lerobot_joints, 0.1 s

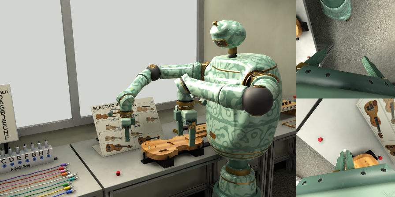R joints 97 27 -113 77 -106 81 39, 545 -177 140, 0 0 -100, -23 -97 0, 5. L joints 101 55 -91 125 131 -111 106, 380 220 269, 0 0 -100, 0 100 0, 110. Torso joints 370. Base. Camera 779 1207 684, -24 -94 -23, -97 25 -3
{"right_j1.pos": 97.5, "right_j2.pos": 27.1, "right_j3.pos": -113.1, "right_j4.pos": 77.4, "right_j5.pos": -106.4, "right_j6.pos": 81.3, "right_j7.pos": 38.8, "right_grip.pos": 5, "left_j1.pos": 100.8, "left_j2.pos": 55.3, "left_j3.pos": -90.6, "left_j4.pos": 125.5, "left_j5.pos": 131.0, "left_j6.pos": -111.4, "left_j7.pos": 106.5, "left_grip.pos": 100, "t1.pos": 370.3, "forward.pos": 0.0, "left.pos": 0.0, "turn_left.pos": 0.0}

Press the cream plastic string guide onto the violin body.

{"right_j1.pos": 98.5, "right_j2.pos": 27.3, "right_j3.pos": -112.2, "right_j4.pos": 84.2, "right_j5.pos": -108.2, "right_j6.pos": 82.6, "right_j7.pos": 53.5, "right_grip.pos": 0, "left_j1.pos": 100.8, "left_j2.pos": 55.2, "left_j3.pos": -90.6, "left_j4.pos": 125.4, "left_j5.pos": 131.0, "left_j6.pos": -111.4, "left_j7.pos": 106.5, "left_grip.pos": 100, "t1.pos": 370.2, "forward.pos": 0.2, "left.pos": 0.0, "turn_left.pos": 0.0}
